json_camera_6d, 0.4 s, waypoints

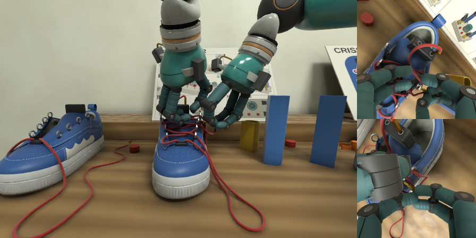R 72 15 329, -43 86 28, 70 12 71, 0, tips 0 -6 129, 12 6 131, -12 2 130. L 22 -10 342, 12 72 69, 77 -50 39, 12, tips 0 15 130, 12 -14 131, -12 -14 130. Base. Head 0 10. Camera 159, 0 -98 -17
{"right": {"position": [0.072, 0.015, 0.329], "rotation": [-0.571, -0.504, 0.648, 0.697, 0.120, 0.707], "gripper": 0.000, "thumb": [0.000, -0.006, 0.129], "index": [0.012, 0.006, 0.131], "middle": [-0.012, 0.002, 0.130]}, "left": {"position": [0.022, -0.010, 0.342], "rotation": [-0.622, -0.486, 0.614, 0.774, -0.499, 0.390], "gripper": 0.012, "thumb": [0.000, 0.015, 0.130], "index": [0.012, -0.014, 0.131], "middle": [-0.012, -0.014, 0.130]}, "base": [0.000, 0.000, 0.000], "head": [0.000, 0.175]}

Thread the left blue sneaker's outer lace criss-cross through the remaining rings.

{"right": {"position": [0.058, 0.013, 0.329], "rotation": [-0.571, -0.504, 0.648, 0.697, 0.120, 0.707], "gripper": 0.000, "thumb": [0.000, -0.003, 0.127], "index": [0.012, 0.002, 0.129], "middle": [-0.012, 0.000, 0.129]}, "left": {"position": [0.026, -0.003, 0.337], "rotation": [-0.623, -0.487, 0.612, 0.773, -0.500, 0.389], "gripper": 0.007, "thumb": [0.000, 0.014, 0.129], "index": [0.012, -0.012, 0.131], "middle": [-0.012, -0.012, 0.130]}, "base": [0.000, 0.000, 0.000], "head": [0.002, 0.175]}
